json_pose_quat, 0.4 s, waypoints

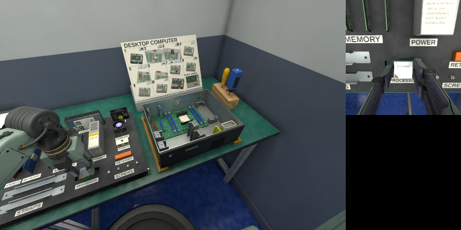R 548 191 35, 0 0 -100, 0 -100 0, 39. Base. Camera 233 -30 512, 67 -26 -69, -36 -93 0
{"arm": {"position": [0.548, 0.191, 0.035], "rotation": [0.001, -1.000, 0.000, 0.000], "gripper": 0.039}, "base": [0.000, 0.000, 0.000]}

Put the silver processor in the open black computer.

{"arm": {"position": [0.566, 0.186, 0.123], "rotation": [-0.014, -0.999, -0.017, -0.040], "gripper": 0.026}}
